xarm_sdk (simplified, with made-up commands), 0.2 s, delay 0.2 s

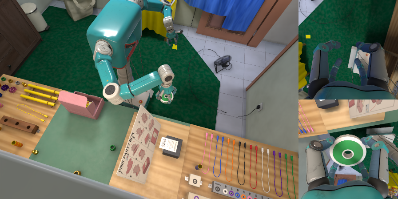R 497 -361 334, 11 -1 -99, -63 78 -8, 80, tips 0 -48 123, 46 0 123, 0 45 123, -45 0 123. L 376 271 152, 29 10 -95, 79 -59 18, 54, tips 0 34 123, 33 0 123, 0 -33 123, -34 0 124. Base. Camera 569 -879 1253, -15 44 -88, 94 35 1
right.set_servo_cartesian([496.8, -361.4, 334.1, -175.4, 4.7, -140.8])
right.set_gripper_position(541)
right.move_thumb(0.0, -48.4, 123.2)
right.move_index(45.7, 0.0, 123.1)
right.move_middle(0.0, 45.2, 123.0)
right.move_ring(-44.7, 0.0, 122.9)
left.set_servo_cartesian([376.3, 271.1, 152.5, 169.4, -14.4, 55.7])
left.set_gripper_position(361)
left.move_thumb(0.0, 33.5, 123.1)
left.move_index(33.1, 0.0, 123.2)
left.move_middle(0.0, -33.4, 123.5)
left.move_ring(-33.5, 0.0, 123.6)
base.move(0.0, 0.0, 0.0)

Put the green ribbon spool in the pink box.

right.set_servo_cartesian([495.6, -362.0, 335.0, -175.4, 4.6, -140.8])
right.set_gripper_position(440)
right.move_thumb(0.0, -38.6, 122.3)
right.move_index(30.7, 2.0, 121.2)
right.move_middle(1.0, 31.2, 121.0)
right.move_ring(-31.7, 2.0, 121.0)
left.set_servo_cartesian([375.9, 270.9, 153.1, 169.3, -14.4, 55.7])
left.set_gripper_position(360)
left.move_thumb(0.0, 33.4, 123.1)
left.move_index(33.7, 0.0, 123.2)
left.move_middle(0.0, -33.3, 123.5)
left.move_ring(-34.2, 0.0, 123.6)
base.move(0.4, 4.0, -4.4)
